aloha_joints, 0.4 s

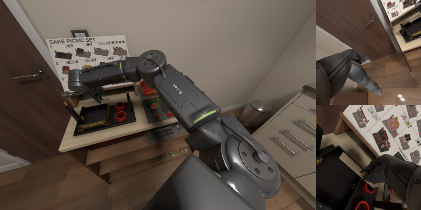R joints 105 16 -115 69 73 -72 81, 667 -116 947, -4 -8 -100, 91 -41 0, 0, tips 13 34 105, 20 47 105, 6 46 106, -8 34 49, -18 35 44. L joints 8 116 20 115 107 -71 33, 429 343 1162, 0 0 -100, -100 0 0, 81, tips 13 10 103, 18 -89 104, 3 -90 105, -11 -90 102, -24 -88 86. Torso joints 655. Base. Head -42 43. Camera 115 -54 1331, 54 -50 -68, -67 -74 0
[0.136, 2.024, 0.356, 2.002, 1.859, -1.238, 0.576, 1.00, 0.013, 0.010, 0.103, 0.018, -0.089, 0.104, 0.003, -0.090, 0.105, -0.011, -0.090, 0.102, -0.024, -0.088, 0.086, 1.836, 0.278, -2.003, 1.210, 1.275, -1.264, 1.410, 0.00, 0.013, 0.034, 0.105, 0.020, 0.047, 0.105, 0.006, 0.046, 0.106, -0.008, 0.034, 0.049, -0.018, 0.035, 0.044, 0.655, 0.000, 0.000, 0.000, -0.739, 0.744]

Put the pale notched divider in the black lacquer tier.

[0.136, 2.025, 0.357, 2.002, 1.860, -1.238, 0.577, 1.00, 0.013, 0.010, 0.103, 0.018, -0.089, 0.104, 0.003, -0.090, 0.105, -0.011, -0.090, 0.102, -0.024, -0.088, 0.086, 1.769, 0.173, -1.990, 1.123, 1.246, -1.261, 1.452, 0.00, 0.014, 0.044, 0.102, 0.019, 0.043, 0.104, 0.005, 0.041, 0.104, -0.008, 0.034, 0.049, -0.017, 0.034, 0.045, 0.655, 0.000, 0.000, -0.001, -0.738, 0.744]
